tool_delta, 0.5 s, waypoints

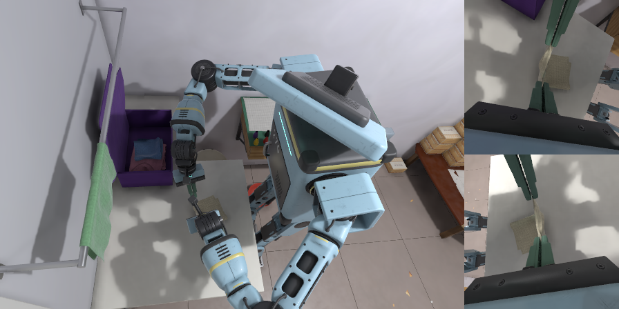R -19 1002 477, 21 89 -40, -94 7 -34, 2. L 16 1000 381, -11 89 45, 93 -7 36, 2. Base. Camera 1139, 11 82 56, 99 -13 0

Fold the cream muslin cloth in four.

R525456460507500503498 L525548460494499497498 B500500500
